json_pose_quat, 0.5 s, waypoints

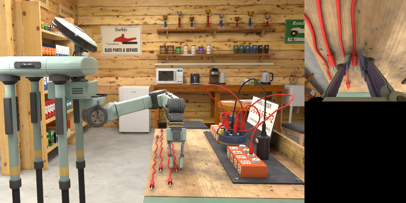R 631 -275 24, 0 -27 -96, 100 -1 0, 24. Base. Camera 563 -1468 432, -3 99 -12, 100 3 0
{"arm": {"position": [0.631, -0.275, 0.024], "rotation": [0.095, 0.704, 0.697, -0.094], "gripper": 0.024}, "base": [0.000, 0.000, 0.000]}

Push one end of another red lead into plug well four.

{"arm": {"rotation": [0.092, 0.705, 0.698, -0.091], "gripper": 0.001}}
